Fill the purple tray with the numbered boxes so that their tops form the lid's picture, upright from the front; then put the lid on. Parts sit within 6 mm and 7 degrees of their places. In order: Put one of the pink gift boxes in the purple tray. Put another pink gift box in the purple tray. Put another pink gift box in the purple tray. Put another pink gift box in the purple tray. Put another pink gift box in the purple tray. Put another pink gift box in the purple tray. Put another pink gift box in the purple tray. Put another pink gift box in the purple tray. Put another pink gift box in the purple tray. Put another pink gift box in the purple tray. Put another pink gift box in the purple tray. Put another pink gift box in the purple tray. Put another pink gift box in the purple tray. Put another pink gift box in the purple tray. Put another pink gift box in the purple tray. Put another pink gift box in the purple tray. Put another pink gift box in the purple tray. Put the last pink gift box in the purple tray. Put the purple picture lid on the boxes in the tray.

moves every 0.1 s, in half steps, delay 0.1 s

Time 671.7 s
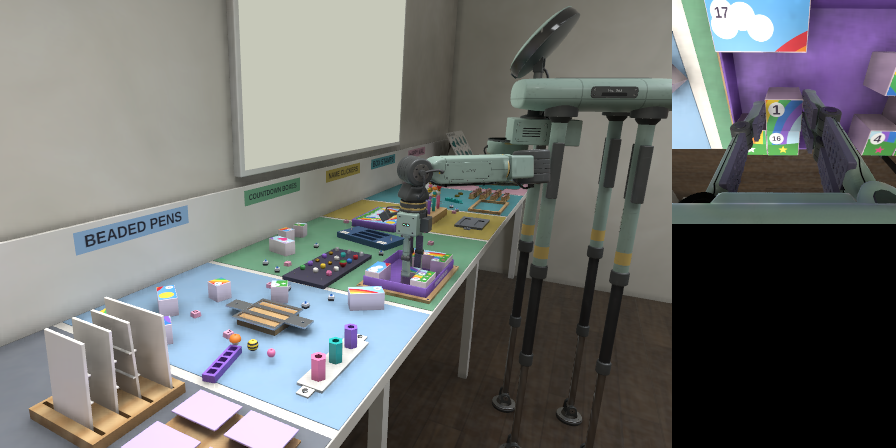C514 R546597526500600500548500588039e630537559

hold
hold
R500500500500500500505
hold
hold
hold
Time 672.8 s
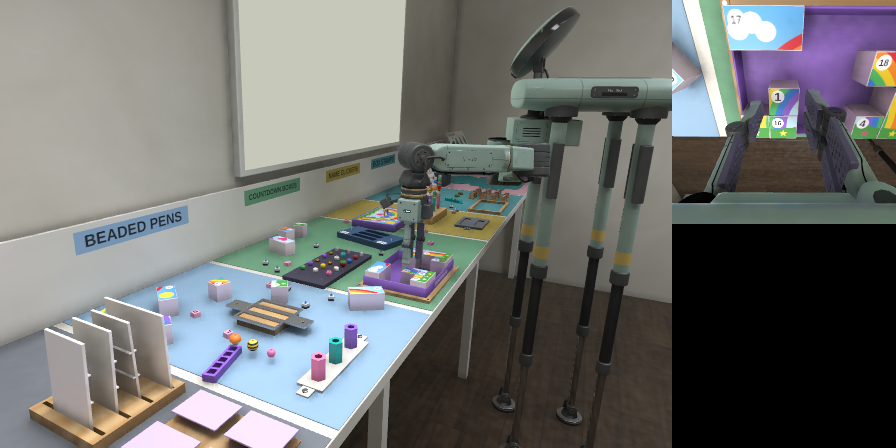C514 R546586526500600500548500588048e630533560

R498480500
hold
hold
hold
R502500500
hold
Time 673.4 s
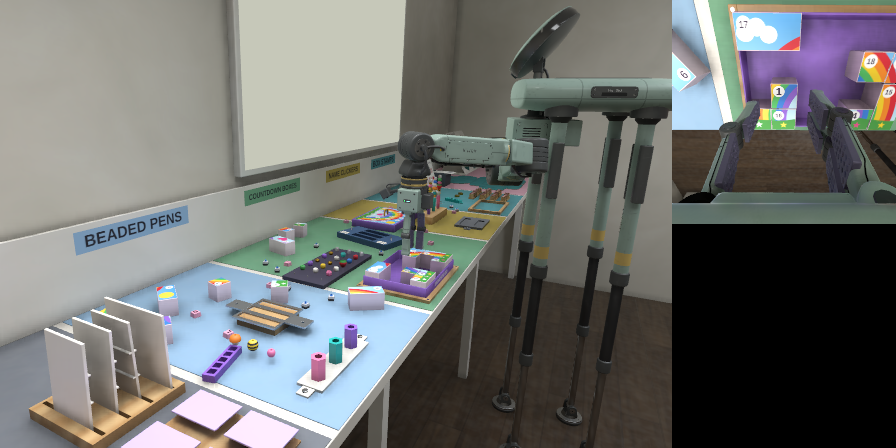C514 R546582526500600500548500588054e629530561

hold
hold
B500501500
B501504501
B503508502
B505513503
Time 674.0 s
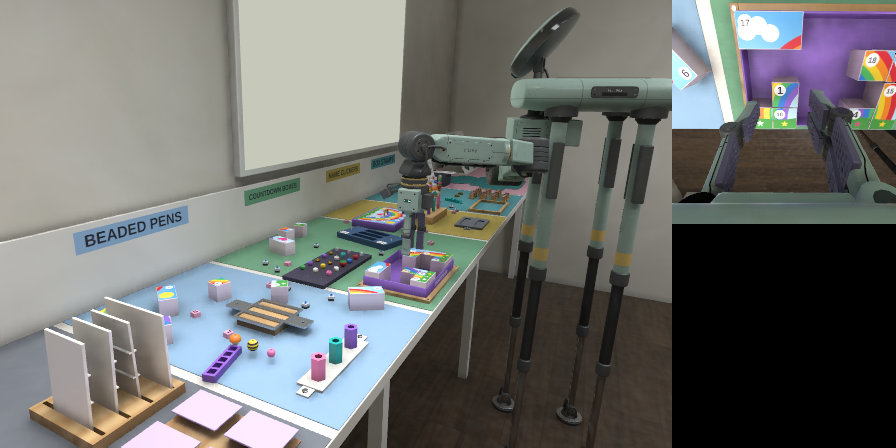C514 R546582525500600500548500588054e629530560

B506517505
B507521506
B508525507
B510529507
B511531508
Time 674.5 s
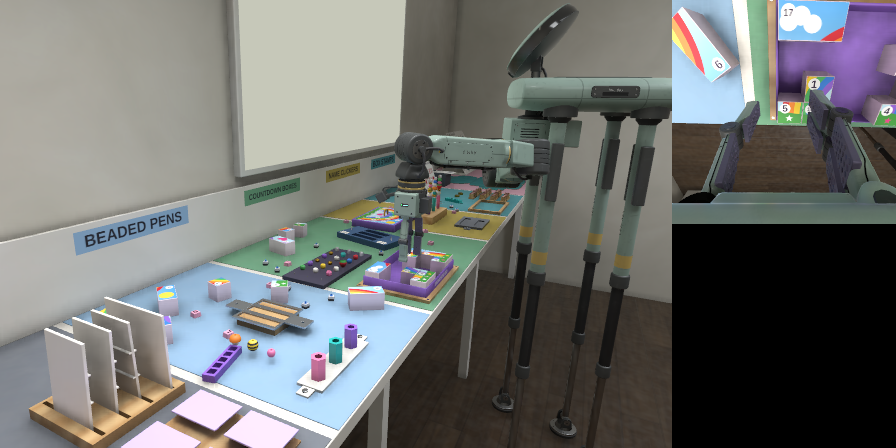C514 R542582511500600500546500589054e624530550

B512534509
B513537510
B514539510
B514541511
B514542511
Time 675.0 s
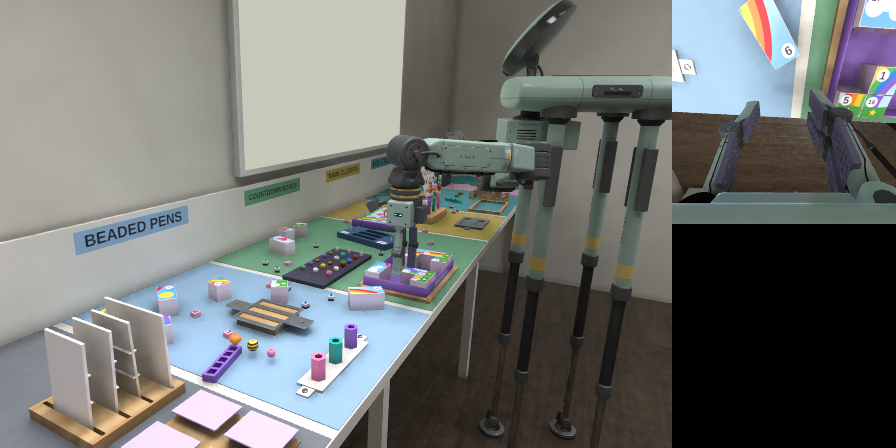C514 R535582488500600500543500590054e616530530

B515543511
B515544511
B515544512
B515544512
B515544512
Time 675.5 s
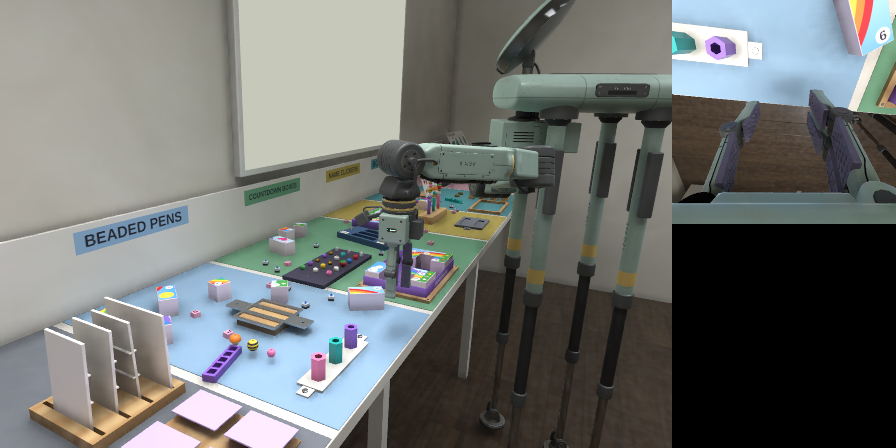C514 R528582460500600500539500592054e607530506

B514541511
B513539510
B513538510
B512535509
B512533509
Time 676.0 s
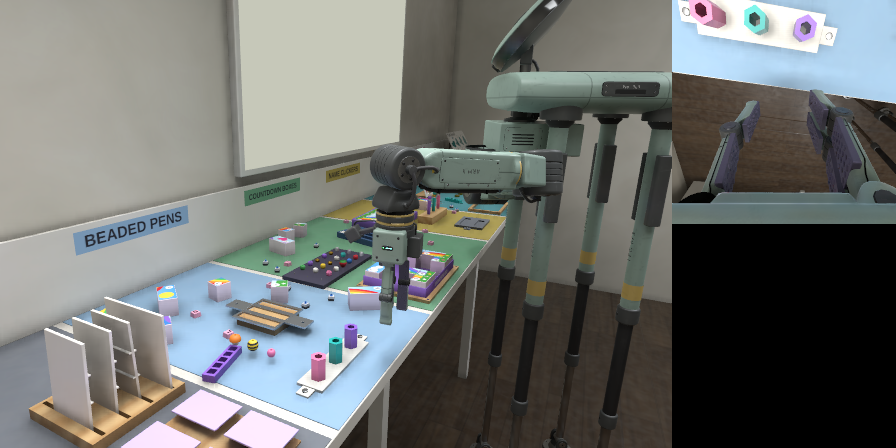C514 R523582433500600500535500594054e600530482

B511530508
B509526507
B507522505
B506518504
B505514504
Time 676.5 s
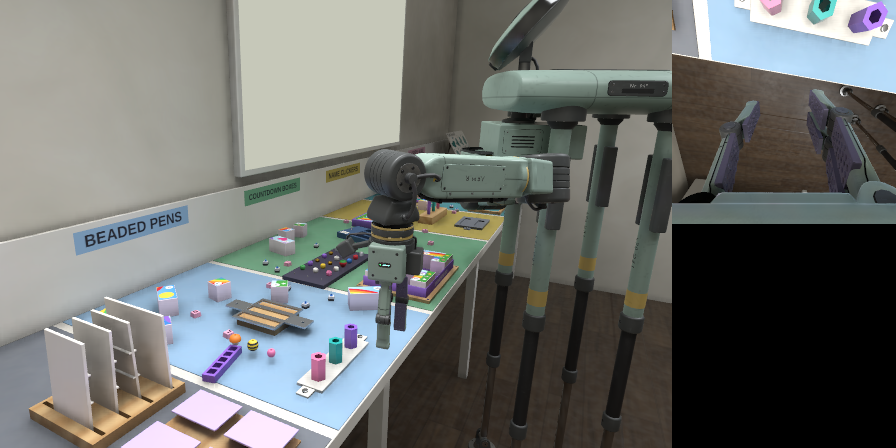C514 R520582416500600500533500594054e596530465

B504510503
B502505502
B501502501
B502503501
B504507501
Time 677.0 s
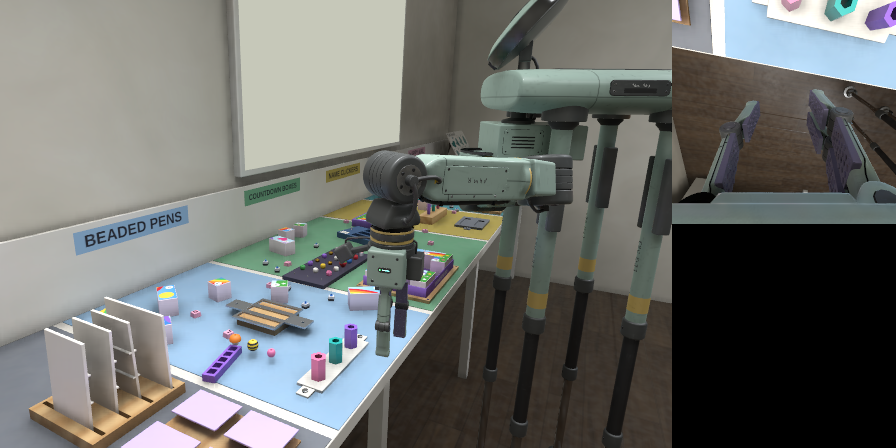C514 R519582411500600500532500595054e594530460

B506513503
B509517505
B511521506
B513525507
B515528507
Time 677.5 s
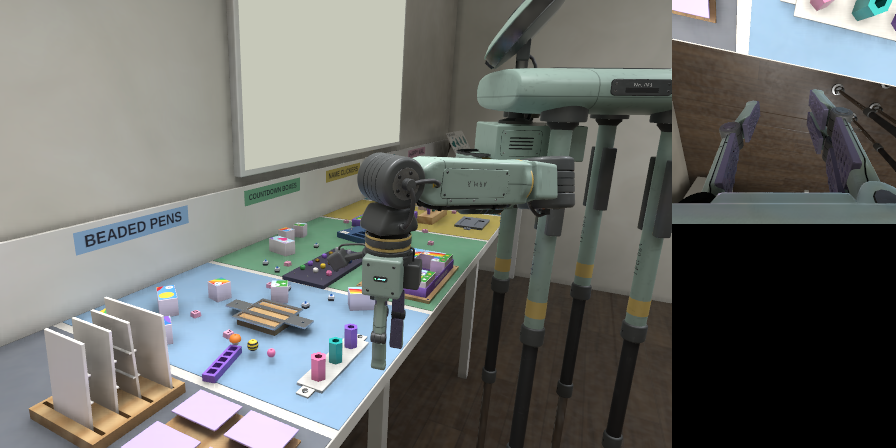C514 R516582401500600500530500595054e591530452

B517531508
B519535510
B519537510
B520539511
B522541511
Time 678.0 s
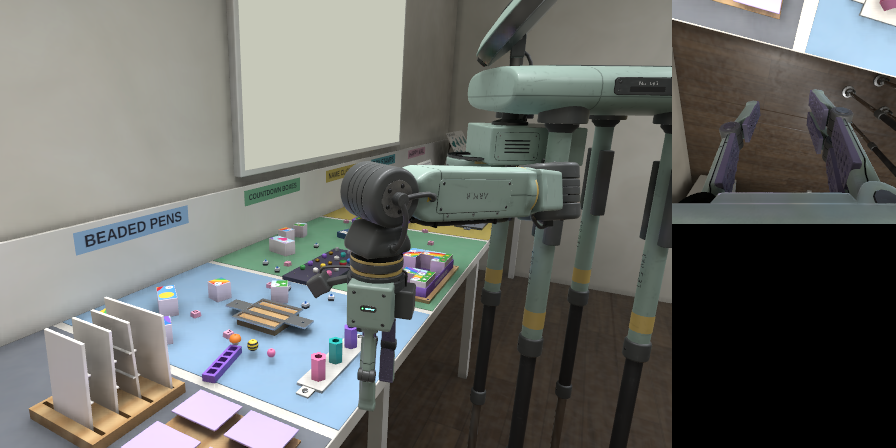C514 R510582378500600500527500596054e584530433

B522542511
B522543512
B522543512
B523543512
B523544512
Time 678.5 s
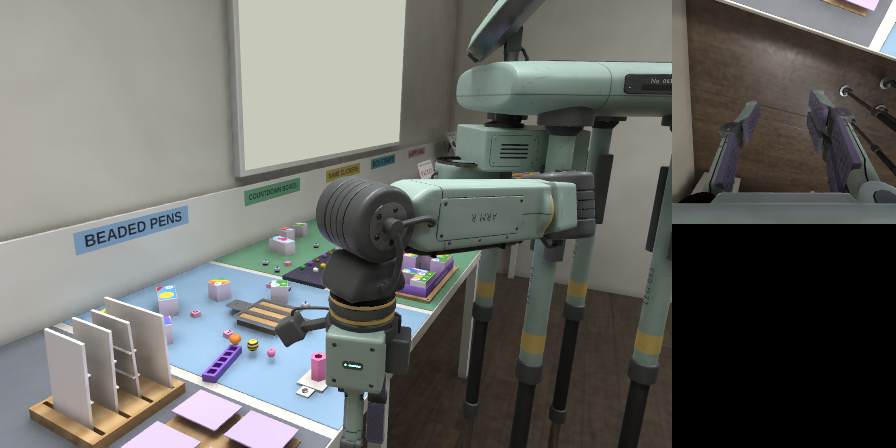C514 R505582349500600500523500597054e575530408

B522542511
B521540511
B521539511
B519537510
B517533509
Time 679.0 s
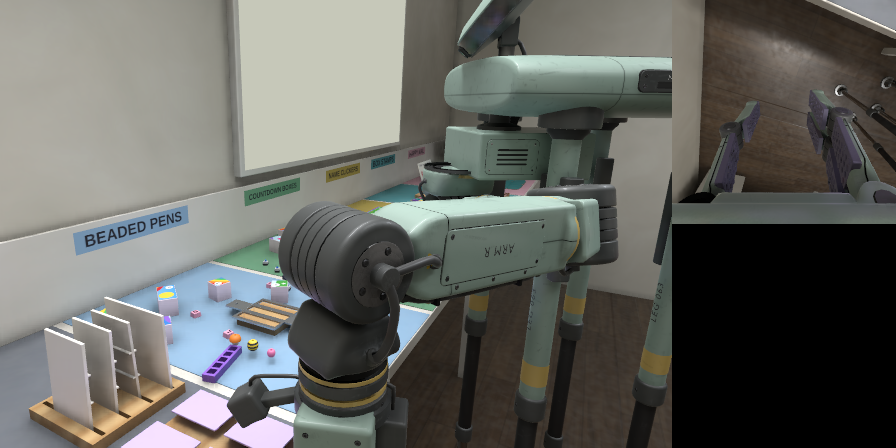C514 R500582321500600500518500598054e568530382

B516530508
B515527507
B513524506
B510520506
B508515505
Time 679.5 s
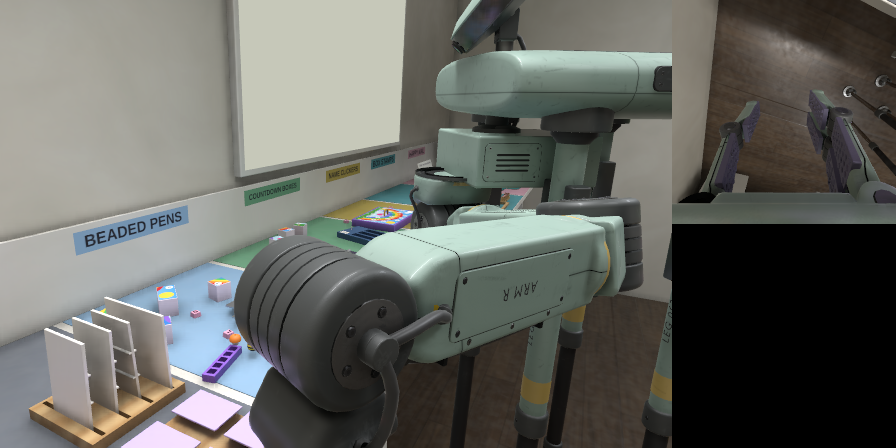C514 R497582302500600500516500599054e563530364

B506510503
B504506501
hold
hold
hold
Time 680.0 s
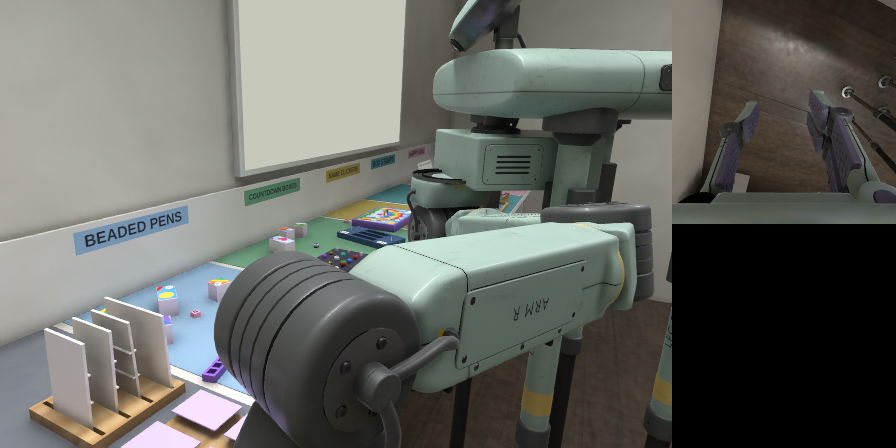C514 R496582297500600500515500599054e562530359

hold
hold
R492500513500504500500
R483498528500510500500
R474498549500518500500
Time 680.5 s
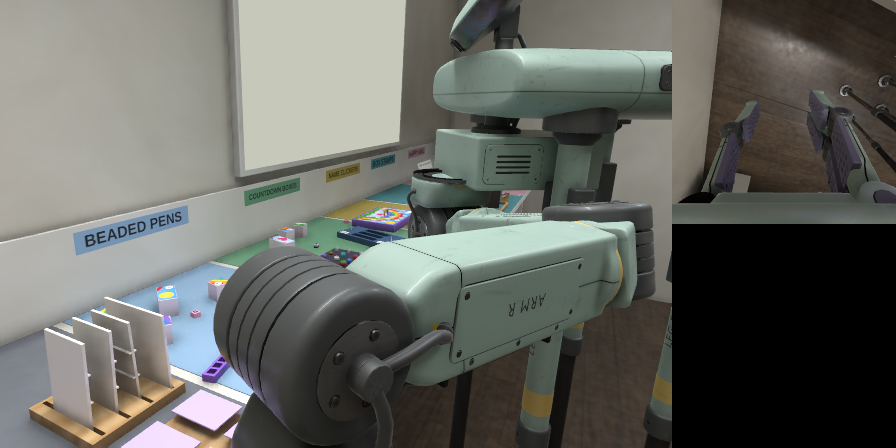C514 R495582299500600500517500599054e562530359

R467500568500522500500
R462500585500524500500
R463500595502522500500
R466500600502522500500
R470500601502524500500
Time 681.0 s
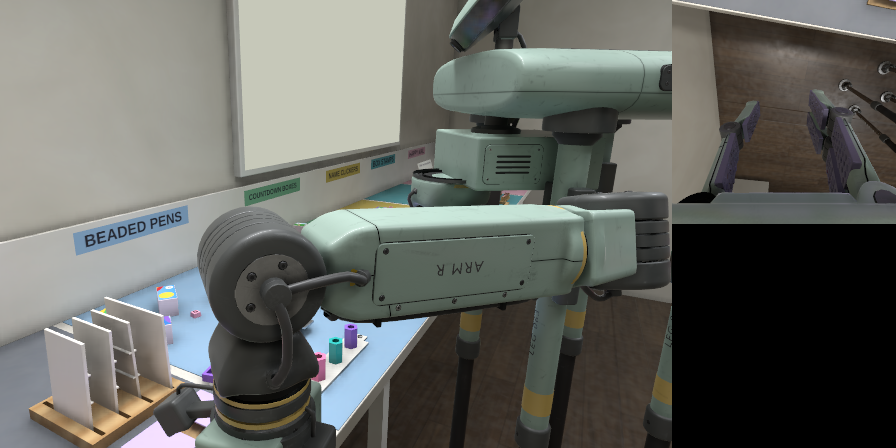C514 R486582320500600500537500593054e566527360

R471500605502524500500
R476500603502522500500
R477498606502524500500
R479500606502524500500
R481500606502522500500
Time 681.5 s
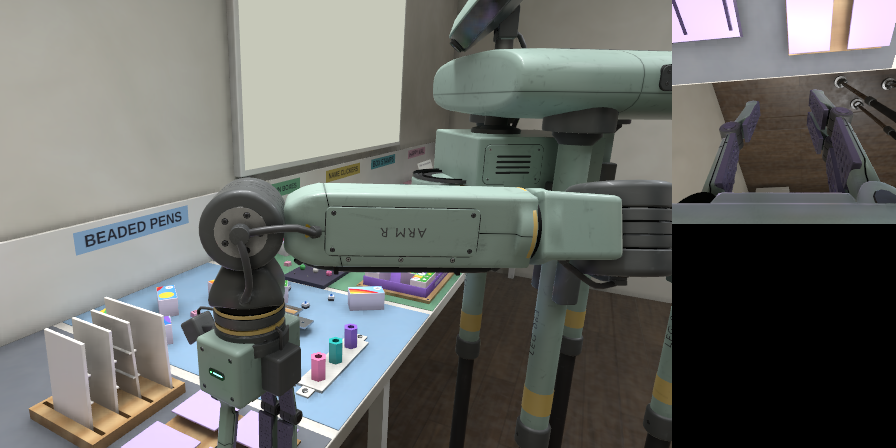C514 R479582349500600499557500582054e568525361

R482500604502522500500
R481500606502524500500
R481500606500524498500
R481500608500524498500
R479498606502522500500
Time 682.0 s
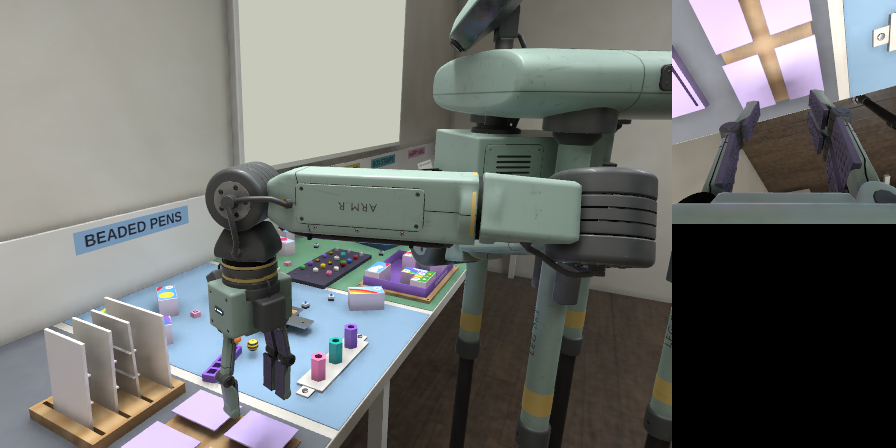C514 R474582378501600499574500568054e563523361

R478500602502522500500
R476500603502524500500
R471500605502524500500
R470500603502522500500e413508500
R464500600502522500500e401524501
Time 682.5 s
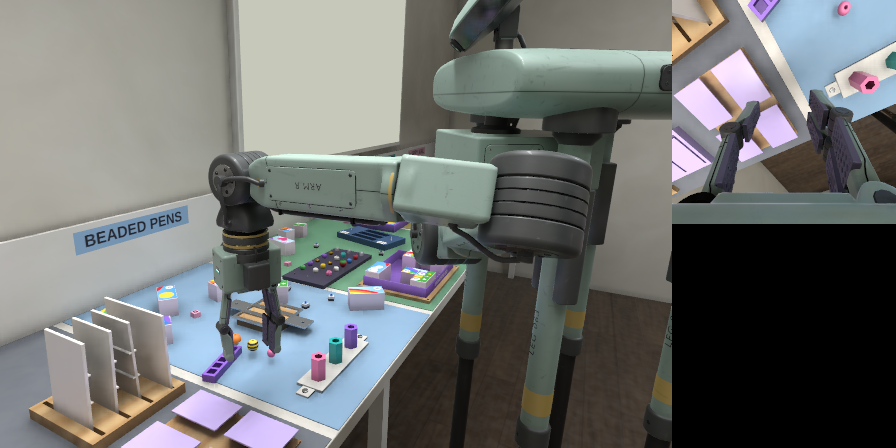C514 R467582407500600499587500550054e546519361

R460500599502524500500e395516512
R454500596502524500500
R449500593500524500500
R439500590500522500500
R434500585502522502500
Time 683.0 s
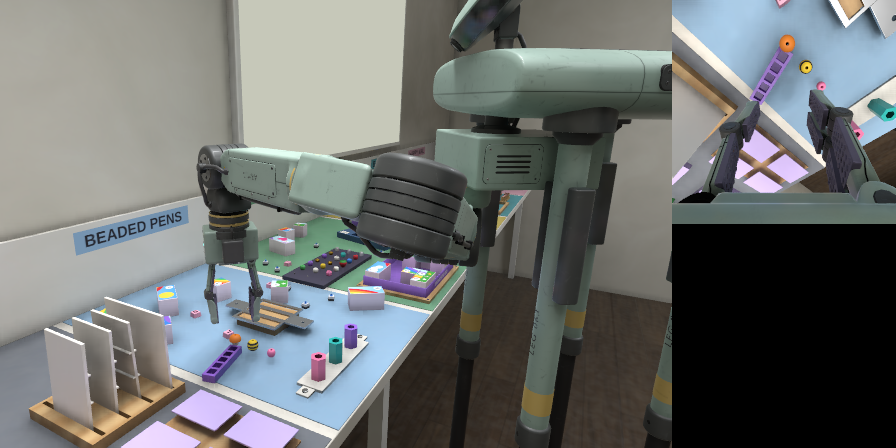C514 R454582433501600499596499530054e518521366

R429500578502522502500
R421500575502524502500
R417500566500524500500
R410500559500524500500
R405500552502524502500
